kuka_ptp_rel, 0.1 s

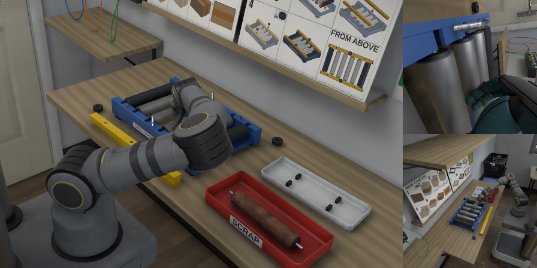R joints 57 63 87 120 -84 27 -29, 499 171 65, 58 -3 -81, 4 100 -1, 50, tips 13 9 105, 18 71 105, 3 72 105. Torso joints 455. Base. Camera -259 -650 766, 58 59 -56, 74 -68 5

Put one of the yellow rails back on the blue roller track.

PTP_REL {A1 1.89, A2 -2.74, A3 3.09, A4 1.57, A5 0.92, A6 0.57, A7 4.82}
GRIP(55.4)
SET_thumb({thumb_x -0.1, thumb_y 0.9, thumb_z 0.2})
